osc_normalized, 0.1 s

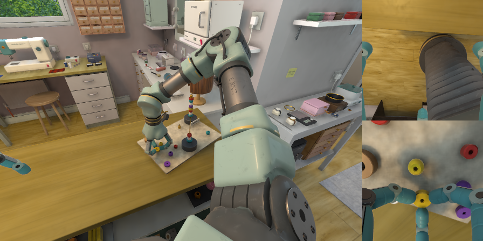R 425 -426 28, 0 0 -100, -93 38 0, 20, tips 0 -18 132, 16 9 132, -16 9 132. L 453 7 262, 0 0 -100, 0 -100 0, 142, tips 0 82 147, 71 -41 147, -71 -41 147. Head -57 36. Camera 75 -76 533, 44 -68 -59, -83 -55 0

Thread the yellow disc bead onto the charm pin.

[-0.042, -0.048, 0.119, 0.001, 0.001, -0.027, 0.92, 0.000, 0.000, 0.000, 0.000, 0.000, 0.000, 0.000, 0.000, 0.000, 0.000, 0.000, 0.000, 0.000, 0.000, 0.000, -1.00, 0.000, 0.000, 0.000, 0.000, 0.000, 0.000, 0.000, 0.000, 0.000, 0.000, 0.000]
